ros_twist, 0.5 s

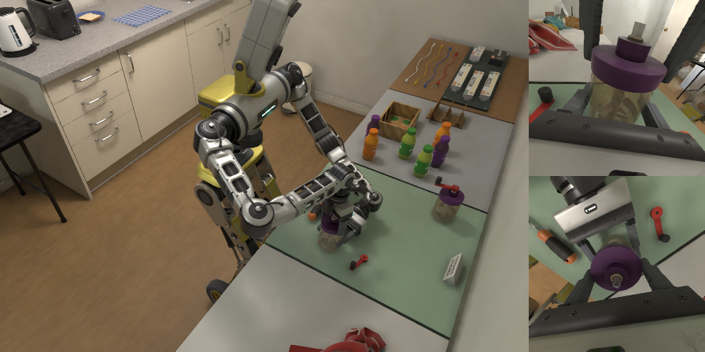R 424 -87 116, 0 -1 -100, 88 -47 0, 80. L 423 -92 53, -32 -93 -18, -94 33 0, 79. Base. Camera 701 -888 1079, -41 61 -68, 83 56 0

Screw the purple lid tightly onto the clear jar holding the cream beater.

right_twist: {linear: {x: -0.001, y: 0.004, z: -0.002}, angular: {x: 0.00, y: 0.01, z: -2.22}}
right_gripper: {position: 0.070}
left_twist: {linear: {x: 0.000, y: 0.000, z: 0.000}, angular: {x: 0.00, y: 0.00, z: 0.00}}
left_gripper: {position: 0.069}
cmd_vel: {linear: {x: 0.000, y: 0.000}, angular: {z: 0.000}}
